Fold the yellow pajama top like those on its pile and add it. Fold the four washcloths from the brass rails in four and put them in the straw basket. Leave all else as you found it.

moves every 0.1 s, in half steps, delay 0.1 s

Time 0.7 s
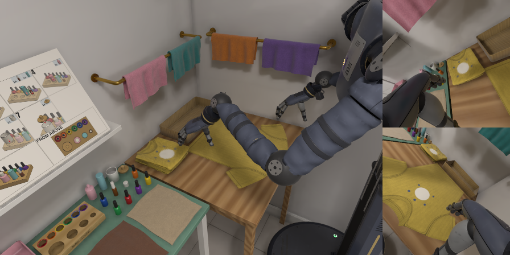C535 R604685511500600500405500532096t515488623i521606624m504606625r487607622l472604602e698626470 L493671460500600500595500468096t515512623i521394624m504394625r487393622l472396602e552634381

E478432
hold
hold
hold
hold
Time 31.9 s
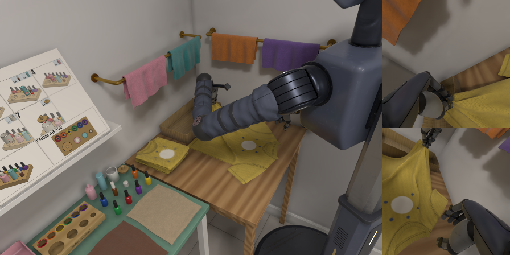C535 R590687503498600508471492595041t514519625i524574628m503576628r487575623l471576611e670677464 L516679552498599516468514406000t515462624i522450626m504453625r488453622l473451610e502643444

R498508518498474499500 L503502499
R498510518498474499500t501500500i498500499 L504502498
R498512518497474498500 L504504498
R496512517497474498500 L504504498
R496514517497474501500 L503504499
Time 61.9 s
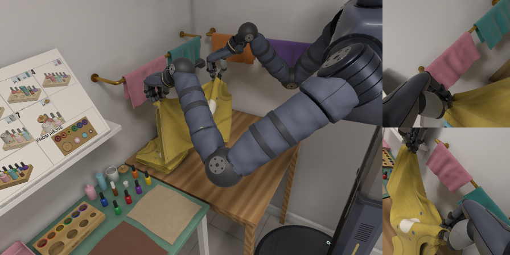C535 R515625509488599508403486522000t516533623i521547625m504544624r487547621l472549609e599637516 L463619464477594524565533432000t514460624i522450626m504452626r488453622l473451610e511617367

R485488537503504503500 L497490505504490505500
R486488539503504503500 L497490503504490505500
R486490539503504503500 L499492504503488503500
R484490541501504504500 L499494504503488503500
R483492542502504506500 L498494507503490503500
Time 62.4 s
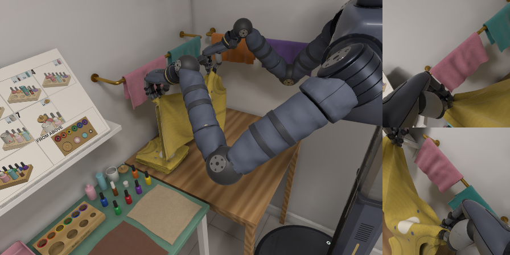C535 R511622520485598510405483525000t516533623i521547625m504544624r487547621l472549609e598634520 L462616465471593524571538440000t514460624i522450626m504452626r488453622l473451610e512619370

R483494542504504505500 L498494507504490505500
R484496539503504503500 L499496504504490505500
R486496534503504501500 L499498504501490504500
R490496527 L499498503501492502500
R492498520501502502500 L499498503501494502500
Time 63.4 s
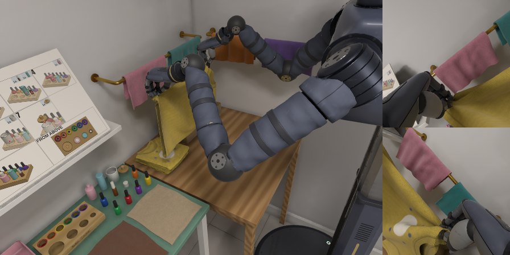C535 R505620532482598513406479529000t516533623i521547625m504544624r487547621l472549609e597631523 L461615467465591523575542449000t514460623i522450626m504452626r488453622l473451610e513621374

hold
L501498497
L503498495
hold
hold
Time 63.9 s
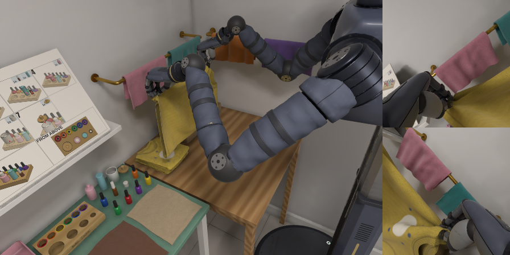C535 R505620532482598513407479529000t516533623i521547625m504544624r487547621l472549609e597631523 L461615466465591523575542449000t514460623i522450626m504452626r488453622l473451610e513621374

hold
hold
hold
hold
hold
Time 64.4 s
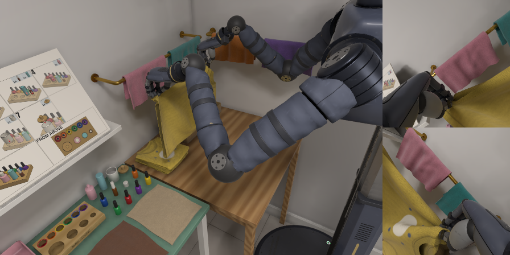C535 R505620532482598513406479529000t516533623i521547625m504544624r487547621l472549609e597631523 L461615466465591523575542449000t514460623i522450626m504452626r488453622l473451610e513621373

hold
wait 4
Re488512477
Re478520455
Re476522447
Re482514460
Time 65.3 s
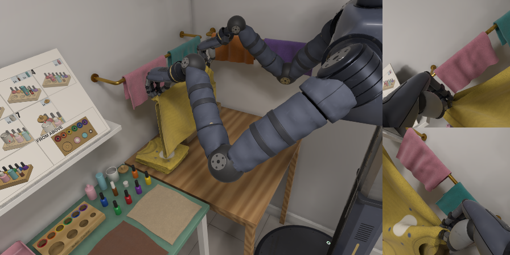C535 R505620532482598512407479529000t516533623i521547625m504544624r487547621l472549609e594633519 L462615466465591523575542449000t514460623i522450626m504452626r488453622l473451610e513621373

hold
hold
hold
hold
hold
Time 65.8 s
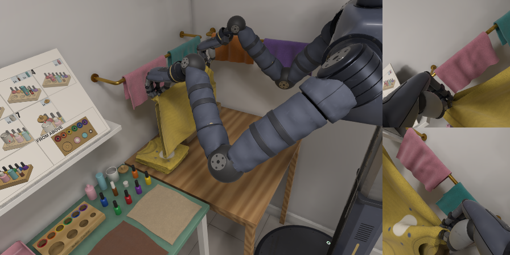C535 R505620532482598513407479529000t516533623i521547625m504544624r487547621l472549609e592635513 L461615466465591523575542449000t514460623i522450626m504452626r488453622l473451610e513621373

hold
hold
hold
hold
hold
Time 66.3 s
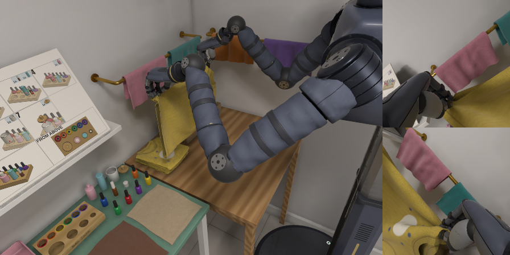C535 R505620532482598513407479529000t516533623i521547625m504544624r487547621l472549609e592635514 L461615466465591523575542449000t514460623i522450626m504452626r488453622l473451610e513621373

hold
hold
hold
hold
hold
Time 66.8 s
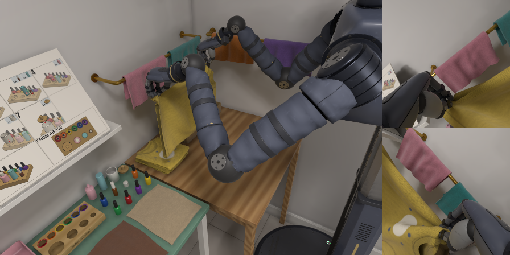C535 R505620532482598513407479529000t516533623i521547625m504544624r487547621l472549609e592635514 L461615466465591523575542449000t514460623i522450626m504452626r488453622l473451610e513621373

hold
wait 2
R497506503 L497502503
R492516509e511500509 L492504507
R489526512501502502500e516504509 L487508511
R488534515e515508501 L486510513
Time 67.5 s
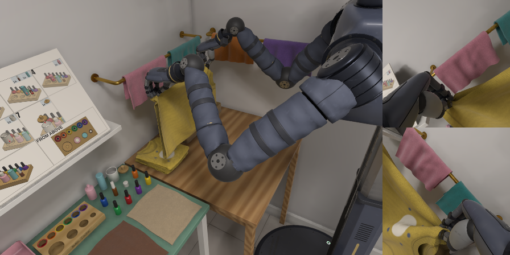C535 R504622533482598513407479529000t516533623i521547625m504544624r487547621l472549609e593634514 L460616467465591523575542449000t514460623i522450626m504452626r488453622l473451610e513621374

R488540515501502502500 L487514513
R490538514501502504500 L489516510
R496538512501502504500 L492520507
R499536511 L496520506
R501534508501504502500 L499520504
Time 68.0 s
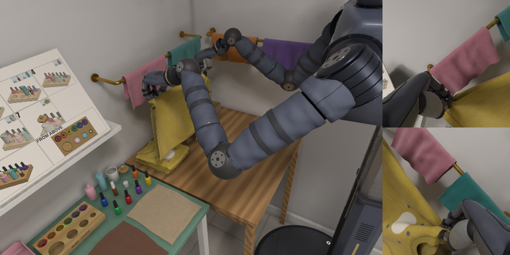C535 R501633537480597514408477530000t516533623i521547625m504544624r487547621l472549609e597637513 L457620470465591523575542449000t514460623i522450626m504452626r488453622l473451610e514621376

R504532505 L501520504
R510530499501502502500 L506522498
R518528496 L514526491499500498500
R525524492 L523526486
R530520488503502501500 L528526484499500498500
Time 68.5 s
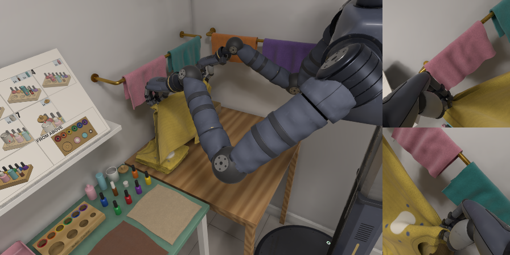C535 R504641537479597514408476532000t516533623i521547625m504544624r487547621l472549609e603641511 L459626470466591523575541449000t514460623i522450626m504452626r488453622l473451610e516624375

R534520482 L532530481
R535520480 L535532478499500498500
R538522481 L535530478e517512469
R536522481 L533530478497500499500
R534524482501502502500 L532530481
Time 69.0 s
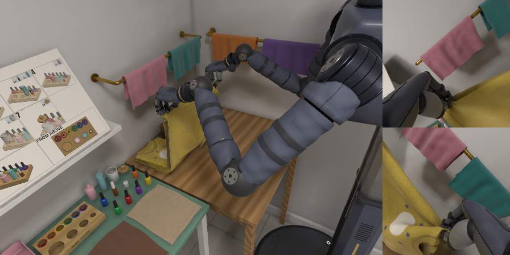C535 R512646533479596515409475533000t516533623i521547625m504544624r487547621l472549609e613645507 L467634465467591523576540449000t514460623i522450626m504452626r488453622l473451610e521629368

R532524483 L532530481499500496500
R530526483 L530528482
R528526484 L528526482
R528526484 L528528484497500499500
R528524484 L528528482
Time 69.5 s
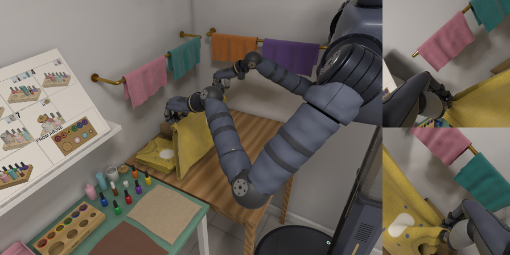C535 R521653528478596516409474533000t516533623i521547625m504544624r487547621l472549609e624648502 L476642460468592522576539448000t514460623i522450626m504452626r488453622l473451610e527632362

R531526485 L528526482499500498500
R530526483 L528526482499500498500
R530526483 L528528482
R528528484 L528528482497500499500
R528528484500502500500 L528526482
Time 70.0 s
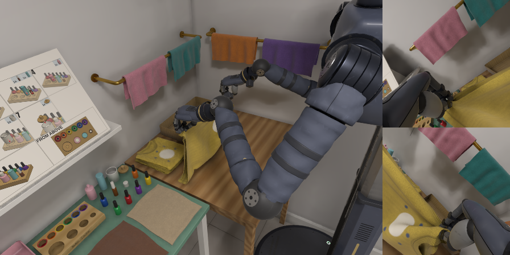C535 R529660523478596516409474533000t516533623i521547625m504544624r487547621l472549609e634649497 L483650455469593521577537448000t514460623i522450626m504452626r488453622l473451610e533635356

R528528484 L528526484499500498500
R530528482 L530528482499500498500
R530528482 L528526482497500499500e515502476
R528526482 L526524483
R523524486 L522522484499500498500
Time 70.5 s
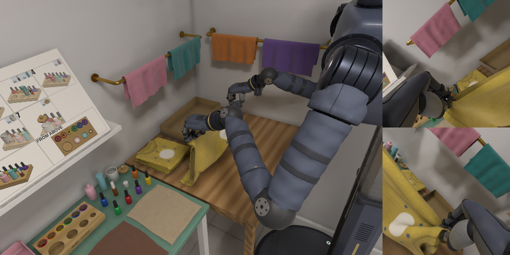C535 R537668519478596516410474534000t516533623i521547625m504544624r487547621l472549609e644649492 L491657451471594519577535447000t514460623i522450626m504452626r488453622l473451610e538637351

R518520490 L517516488
R514514491 L512510492
L507506496
R502502499
hold
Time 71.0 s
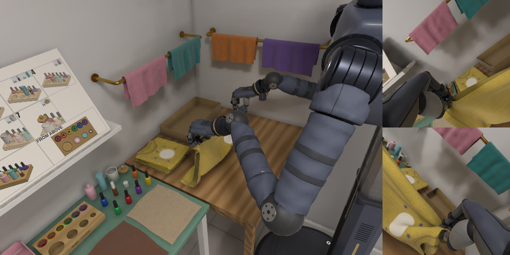C535 R540671516478596516410474534000t516533623i521547625m504544624r487547621l472549609e650648488 L495660448471594520578535447000t514460623i522450626m504452626r488453622l473451610e542637347

hold
hold
hold
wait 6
R506506498 L505504496
R513512494 L510510492499500498500
